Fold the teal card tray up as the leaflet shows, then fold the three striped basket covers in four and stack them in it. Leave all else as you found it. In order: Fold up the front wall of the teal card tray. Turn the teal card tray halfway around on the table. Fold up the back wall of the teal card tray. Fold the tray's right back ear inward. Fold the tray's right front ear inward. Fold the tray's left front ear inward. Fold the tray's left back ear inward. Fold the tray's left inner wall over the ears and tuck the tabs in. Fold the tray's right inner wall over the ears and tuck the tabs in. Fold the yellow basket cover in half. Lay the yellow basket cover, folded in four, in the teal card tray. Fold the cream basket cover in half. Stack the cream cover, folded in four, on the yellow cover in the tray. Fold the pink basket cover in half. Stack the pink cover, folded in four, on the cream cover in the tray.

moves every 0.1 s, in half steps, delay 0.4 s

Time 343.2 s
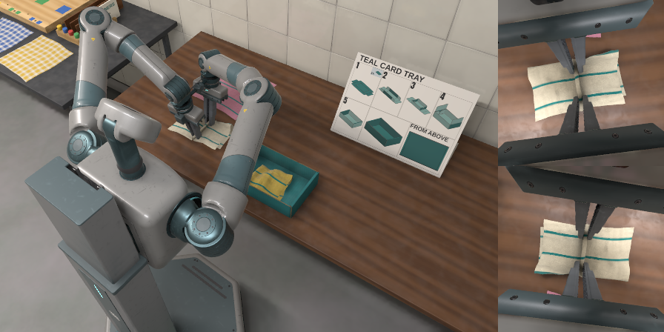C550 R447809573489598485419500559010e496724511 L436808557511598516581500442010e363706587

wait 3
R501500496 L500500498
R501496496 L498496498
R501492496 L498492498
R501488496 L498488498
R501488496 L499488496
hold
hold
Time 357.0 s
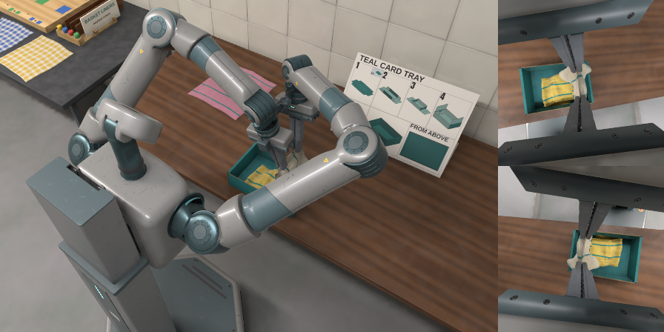C550 R523764495503597474421518558003e553697432 L512764479525597505580482442003e433672526

R498530500486498479500 L496530499484500479500
R496520499489498484500 L496522499488500486500
hold
hold
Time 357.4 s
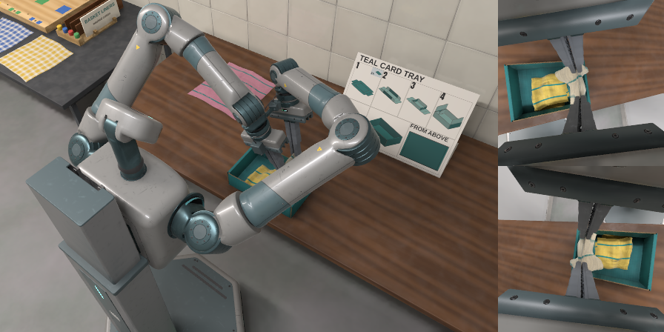C550 R523769495515593465424533556003e549696441 L512769479537593497576467444003e428671531

R498498500
hold
hold
hold
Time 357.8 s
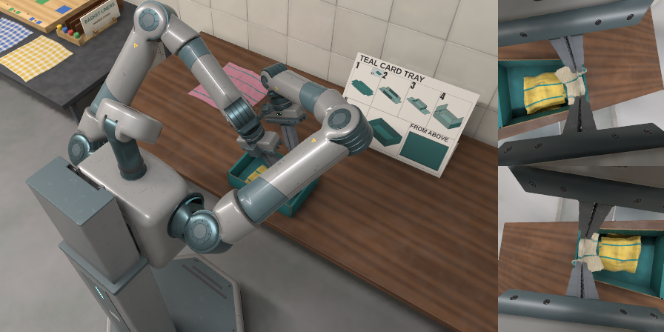C550 R523773495523589460427543553003e547695448 L511773479545589491573458447003e426671534

L496498499
R496498501 L496498499
hold
hold
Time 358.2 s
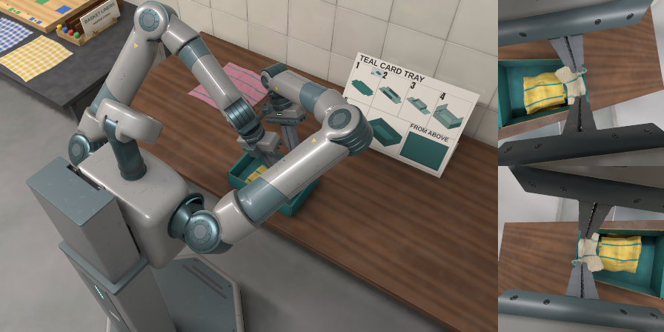C550 R523773495523589460427543553003e546695448 L512773479544589491573458447003e426671534

hold
R503510496498500498500 L501510496497502495500
R507522493497500495500 L503522493495502493500
R507530495495500493500 L503530494493500493500
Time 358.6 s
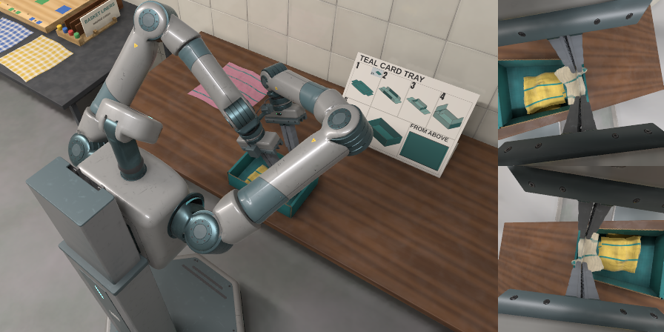C550 R523773495523589460427543553003e546695449 L511773479544589491573458447003e426671534

R500532500495500493500 L498530498495500493500
R486528508497500493500 L484528507e501496494
R472526517 L473526515497500495500e492492499
R465524524499500496500 L463526524
R462526528 L458526527
